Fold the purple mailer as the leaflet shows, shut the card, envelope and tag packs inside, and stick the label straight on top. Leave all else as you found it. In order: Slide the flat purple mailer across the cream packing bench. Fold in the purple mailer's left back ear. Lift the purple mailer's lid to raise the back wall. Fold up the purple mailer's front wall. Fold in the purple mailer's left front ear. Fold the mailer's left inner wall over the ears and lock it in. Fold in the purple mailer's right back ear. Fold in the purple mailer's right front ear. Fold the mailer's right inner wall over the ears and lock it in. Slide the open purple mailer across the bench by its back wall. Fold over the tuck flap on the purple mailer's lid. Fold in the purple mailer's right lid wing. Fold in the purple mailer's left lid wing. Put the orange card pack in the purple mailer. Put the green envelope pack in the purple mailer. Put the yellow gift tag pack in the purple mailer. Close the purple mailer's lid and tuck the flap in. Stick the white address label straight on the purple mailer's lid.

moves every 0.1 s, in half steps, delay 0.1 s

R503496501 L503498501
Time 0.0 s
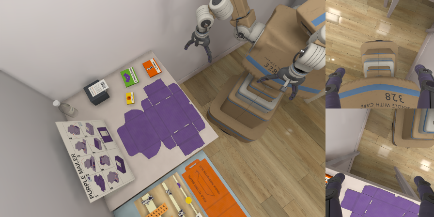C570 R533693393500600500581500441126t500426646i500574647e559623443 L613682333500600500419500559126t500575646i500426647e670620329

R503494501 L503496501
R503486501e499488498 L504488500e504488503
R503476501e502476499 L505476502e508474503
R504464500e502466499 L505464502e509462505
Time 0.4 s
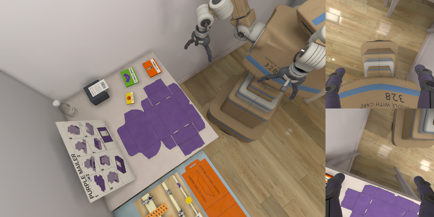C570 R533692393500600500581500441126t500426646i500574647e559622443 L613680333500600500419500559126t500575646i500426647e670619330

R504456500e502460499 L503458501e506458508
R503446501e505452497 L502448499e508454512
R503444501e509450496 L504444500e507454514
R503446501e507450497 L504446500e506454513
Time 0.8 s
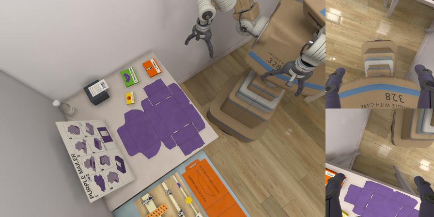C570 R533682393500600500581500441126t500426646i500574647e560613443 L613671333500600500419500559126t500575646i500426647e672610332

R503452501e503454496 L503452501e503456507
R502456499e499458498 L503456501e500458504
R502454499e502456499 L503456501e500458504
R504454500e500456500 L503458501e501458502
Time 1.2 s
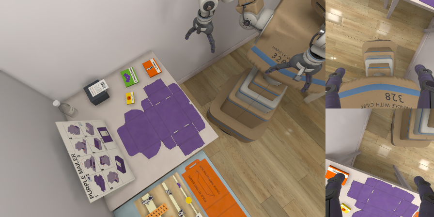C570 R533673393500600500581500441126t500426646i500574647e561603442 L613661333500600500419500559126t500575646i500426647e674600334

R504454500e500456500 L504456500e502456504
R503452501e500456500 L504452500e502456504
R503454501e500456500 L504454500e501458502
R503454501e499456498 L503454501e499458503
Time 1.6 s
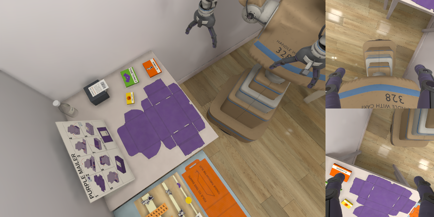C570 R533663393500600500581500441126t500426646i500574647e562594442 L613651333500600500419500559126t500575646i500426647e675591335

R502454499e501456497 L503454501e500458504
R502454499e501456497 L503454501e500458504
R504456500e500458500 L504458498e501458502
R504456500e500458500 L504458498e500458500
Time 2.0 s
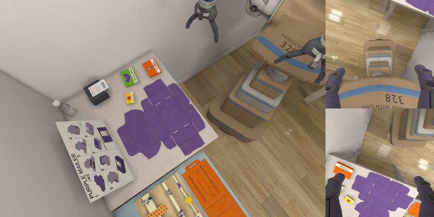C570 R533654393500600500581500441126t500426646i500574647e562584442 L613642333500600500419500559126t500575646i500426647e675582336

R504456500e499456498 L503456501e499458503
R503454501e499456498 L503454501e499458503
R503452501e499456498 L503454501e501456502
R503454501e499456498 L504456500e501456502
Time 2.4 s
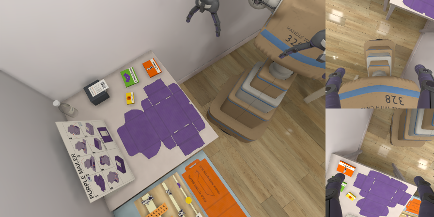C570 R533645393500600500581500441126t500426646i500574647e563575442 L613633333500600500419500559126t500575646i500426647e676572336

R504460498e497458499 L504460500e501458497
R504468498e492462502 L504468500e499458494
R503478501e494476501 L503480501e500472496
L503488501
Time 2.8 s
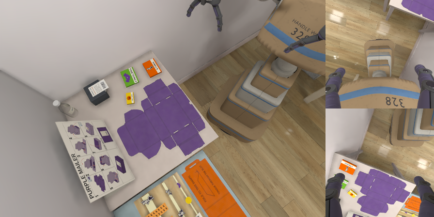C570 R533638393500600500581500441126t500426646i500574647e562566442 L613626333500600500419500559126t500575646i500426647e677563335

hold
L504496500
hold
hold
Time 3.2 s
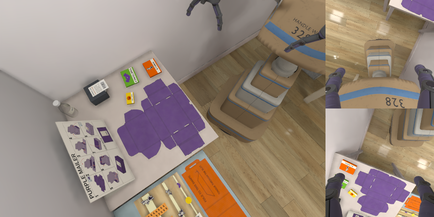C570 R533638393500600500581500441126t500426646i500574647e562565442 L613626333500600500419500559126t500575646i500426647e677561335

R504496500
B504502493
B511505481
B520509466
B527512453
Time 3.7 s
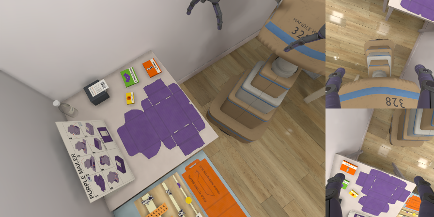C570 R533638394500600500579500439126t500426646i500574647e563565442 L611626332500600500421500561126t500575646i500426647e675561333

B535515441
B540517433
B543519427
B546519423
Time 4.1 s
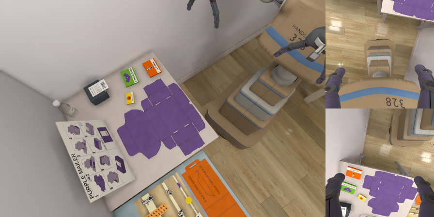C570 R532638399500600500569500427126t500426646i500574647e569565442 L599626325500600500432500573126t500575646i500426647e663561316

B546519423
B542518428
B538516436
B533514444
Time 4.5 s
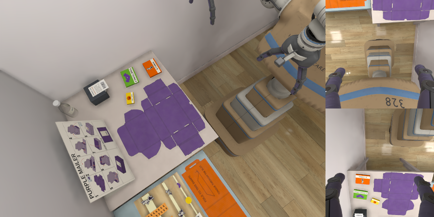C570 R531638407500600500551500414126t500426646i500574647e578565441 L581626320501600500449500586126t500575646i500426647e642561298

B525511458
B517508471
B508504486
hold
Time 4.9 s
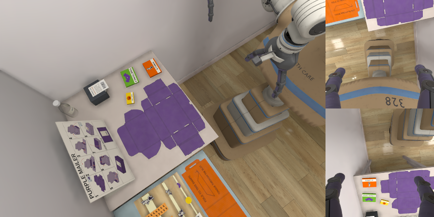C570 R532638412500600500539500408126t500426646i500574647e583565440 L570626319501600500461500592126t500575646i500426647e627561289

hold
hold
hold
hold
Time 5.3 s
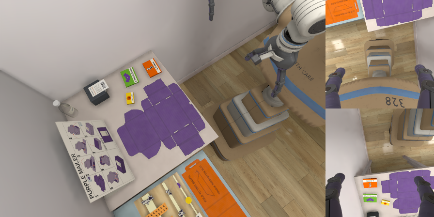C570 R533638412500600500539500408126t500426646i500574647e583565439 L571626320500600500461500592126t500575646i500426647e627561289

R502498499 L504498498
R499498507496502502500
R492502517491504504500
R484508527486508509500
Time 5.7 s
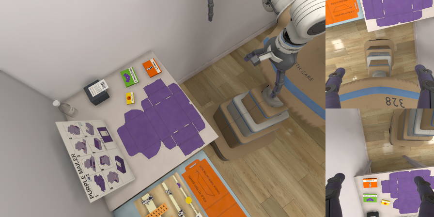C570 R532638412500600499538499408126t500426646i500574647e583565440 L570626319500600500461500592126t500575646i500426647e627561288

R477514535483510510500e508530549
R471522542479512512500e509540557
R466534545475512512500e508554565
R462548546471514514500e505570573
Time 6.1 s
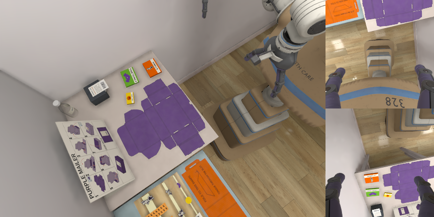C570 R527641419493599487532490406126t500426646i500574647e585571450 L570626320500600500461500592126t500575646i500426647e627561288

R460562541469514514500e501584572
R459582530468512513500
R457598511469510510500
R455612488469508510500
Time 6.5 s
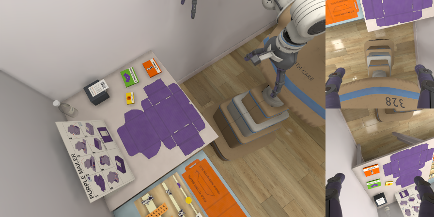C570 R518655428483592465525470408126t500426646i500574647e585589465 L570626320500600500461500592126t500575646i500426647e627561288

R454622460472506506500e459630530
R454630426473502504500e441638510
R457624394477498502500e428628488
R462614368480496500500e423616468
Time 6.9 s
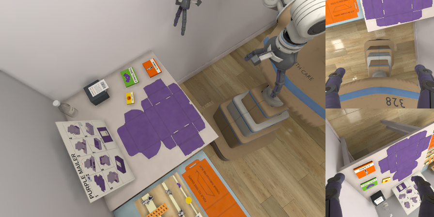C570 R507681420478582447524452416126t500426646i500574647e576615472 L570626319500600500461500592126t500575646i500426647e627561288

R470600346487492500500e415598445
R478588327492486502500e407582424
R486572319498482505500e406558409
R495556325504480509500e412540398
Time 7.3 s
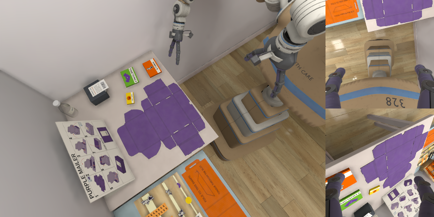C570 R500703389483576437529442423126t500426646i500574647e558637461 L570626319500600500461500592126t500575646i500426647e627561288

R499538337511478515500e420520392
R500526350516476519500e429502387
R500516363519476526500e437486384
R496504383518478529500e450474389
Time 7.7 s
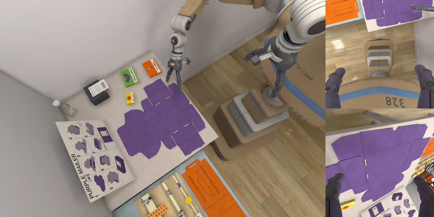C570 R499714354487578439546450426126t500426646i500574647e541642438 L570626319500600500461500592126t500575646i500426647e627561288

R493496404519480531500e462466396
R487490420520480533500e471462401
R484484437517484532500e481460416
R482480449514488531500e487462426
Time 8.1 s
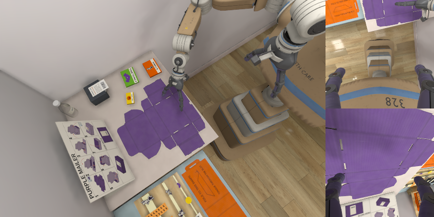C570 R497714333478582448566473430126t500426646i500574647e533635417 L570626319500600500461500592126t500575646i500426647e627561288

R484480461512490525500e493472439
R486480469510492522500e498476453
R491486480507494514500e500484467
R495488489504498509500
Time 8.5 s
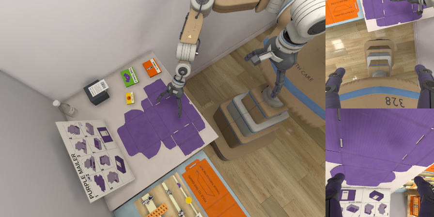C570 R492711325467582453575493434126t500426646i500574647e531628405 L570626319500600500461500592126t500575646i500426647e627561289

hold
hold
hold
hold
R504496498
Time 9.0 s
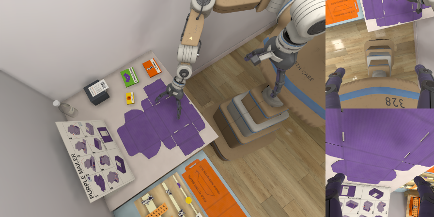C570 R491710323464581454576497435126t500426646i500574647e531627402 L570626319500600500461500592126t500575646i500426647e627561288

R506494499
hold
hold
R504496498
hold
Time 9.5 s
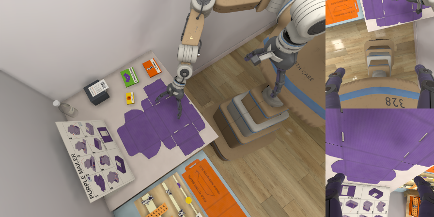C570 R492710323464581454576497435126t500426646i500574647e531626403 L570626319500600500461500592126t500575646i500426647e627561288

B501499500
R502496499 B504492500
B509478500
B515464500
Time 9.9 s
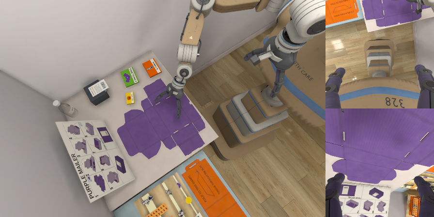C570 R490709324464581455576497435126t500426646i500574647e530626403 L569626320500600500461500592126t500575646i500426647e626561289

B519455501
B521451501
B519456500
B515465500
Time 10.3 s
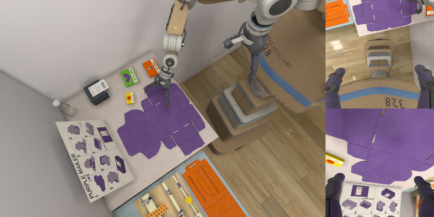C570 R475710339464581454576496435126t500426646i500574647e517627416 L553626336501600500461501592126t500575646i500426647e612561303

B509479500
hold
hold
hold
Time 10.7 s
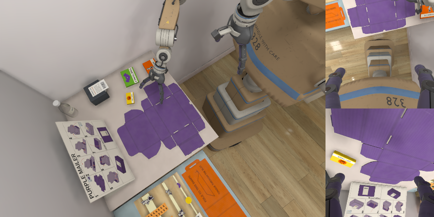C570 R470709344464581454576497435126t500426646i500574647e509626423 L548626340500600500461500592126t500575646i500426647e605560309

hold
hold
R500512500t500503501i500496501 L493518490504486500500t500497501i500504502
R503524496t500509503i500486504 L487538473510470502500t500492503i500512504
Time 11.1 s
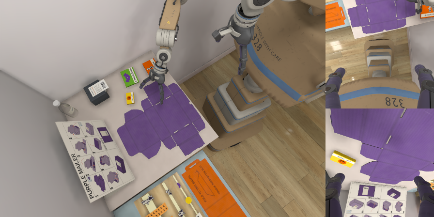C570 R469710344464581454576497435126t500426646i500574647e509626424 L548626341500600500461500592126t500575646i500426647e605561310

R505532496t500505500i500496500 L483550464514462502500t500496501i500506502
R502532499i500498499 L480548467514462502500t500489503i500517504
R503532501t500500498i500502498 L480548472514462502500t500500498i500498497
R501530502t500502499i500499499 L483548473512464501500t500498500i500503500
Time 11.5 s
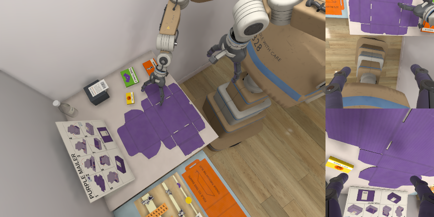C570 R469717344464582454576497435119t500432647i500567648e509631422 L543637334498600510438491578111t500565649i500439650e598563296

R503532501t500504499i500497499 L485548472512464501500t500488501i500518501
R502532499t500505500 L482548471512464503500t500499499i500498498
R502530499t500504500i500496499 L481548469512462503500t500495500i500505500
R502524499t500503500i500496500 L482546471512464501500t500505497i500490496
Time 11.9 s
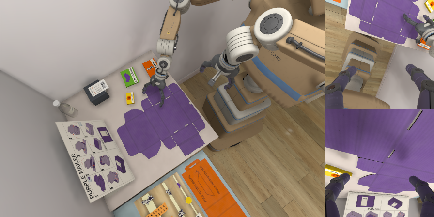C570 R469724344464581454576497435111t500436646i500564647e510636421 L539647329494598518420485557100t500560648i500445650e592570283

R503514501t500501501i500495501 L482548471512464501500t500497500i500502500
Rt500508502i500485502 L482550471512462503500t500501498i500497497
Rt500501500i500500499 L482550471512462503500t500494500i500505500
Rt500504500i500494500 L482548471514462502500t500499499i500499498
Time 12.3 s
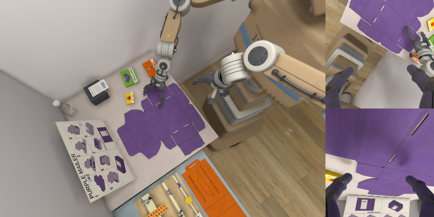C570 R469727344464581454576497435096t500441647i500554648e511639420 L534658323487596524407480532102t500560647i500442648e588577272

Rt500497499i500507499 L483546473514464502500t500496500i500502500
L482548471512464501500t500501499i500498499
L482548471512464501500t500497500i500505500
L483548473512464503500t500499500i500502500
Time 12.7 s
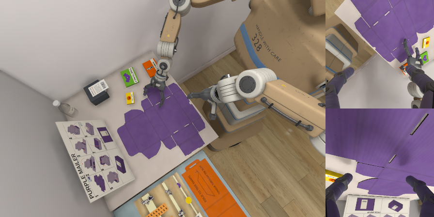C570 R469727344464581454576497435102t500440647i500559647e511639420 L530669317480594528403478505098t500557646i500443647e585586263

L483550473512462503500t500493501i500510501e496540469
L483548473512464501500t500498500i500502500
L481546474512464501500t500495500i500509500
L481548474512462503500t500499499i500499499
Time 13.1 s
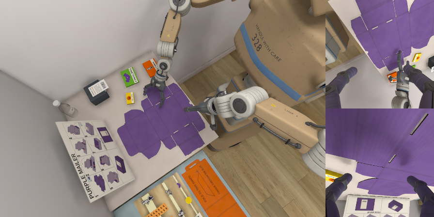C570 R469727344464581454576497435104t500439646i500560647e511639420 L525679311471591530405478476087t500553647i500449647e585595256

L483548473512464503500t500497500i500506500
L483548473514464502500t500491500i500515499
L481548474514464502500t500499500i500503500
L480550472512462503500t500495500i500507500
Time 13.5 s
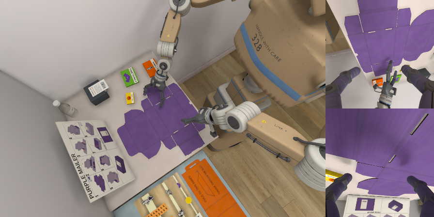C570 R469727344464581454576497435104t500439646i500560647e511639420 L520690305462588530416481450071t500547646i500459647e584604251

L481548474512462501500t500502500i500492500
L483548473512462501500t500499500i500496500
L481548474512462503500
L482548475512464503500t500501500i500500499e496542497
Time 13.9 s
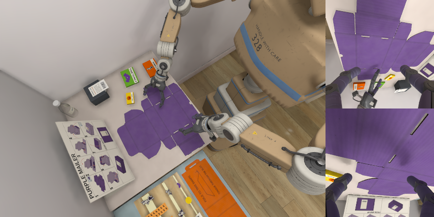C570 R469727344464581454576497435104t500439646i500560647e511639420 L516701299454585526433486427075t500547646i500455647e584615247

L482546475512464503500t500496500i500507500e496542497
L482546475512464501500i500503500
L482548475512462501500t500491499i500511499
L482548475512462503500t500496500i500501500
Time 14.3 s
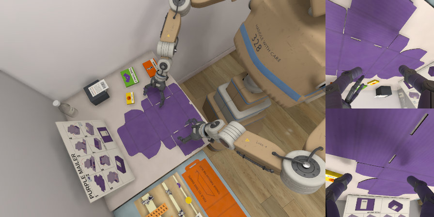C570 R469727344464581454576497435104t500439646i500560647e511639420 L511711294447582520455493411068t500543646i500459647e584624247

L482548475512464503500t500495499i500508499
L481546474512464503500t500499500i500500501
L480546476512464501500i500499500
L483544477512466501500
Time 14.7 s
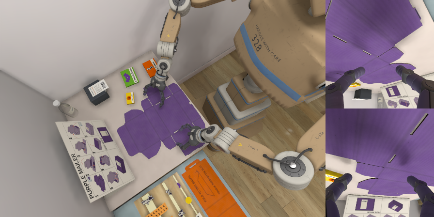C570 R469727344464581454576497435104t500439646i500560647e511639420 L506722288442580513480501402058t500538646i500464646e584635247

L491526485507478501500
L497508495
hold
hold
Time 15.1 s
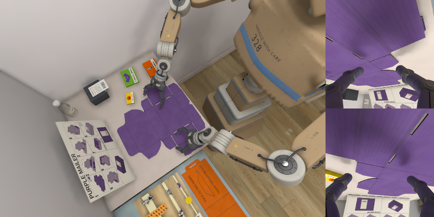C570 R469727344464581454576497435104t500439646i500560647e511639420 L504727285440580508493505400060t500539646i500462646e583641249

hold
hold
L503494501
R501498502 L504492503
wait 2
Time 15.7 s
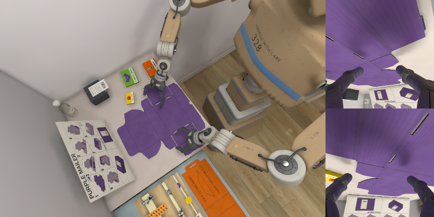C570 R469727344464581454576497435104t500439646i500560647e511639420 L504727286440580508493505400060t500539646i500462646e583640249

hold
R505508502 L504510503
R508522503497500499500 L505524506
R508526503 L506528508e493518514
R506522504 L504524505e495514513
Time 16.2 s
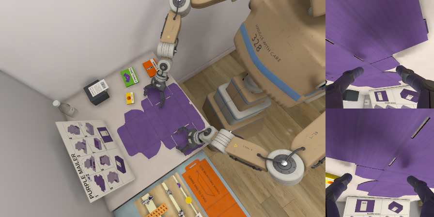C570 R470730344465581454576496435104t500439646i500560647e511641420 L504729286440580508493505400060t500539646i500462646e583642250

R504518503 L505520502e496514511
R503514501 L503516501501498502500
R503508501
L503500501
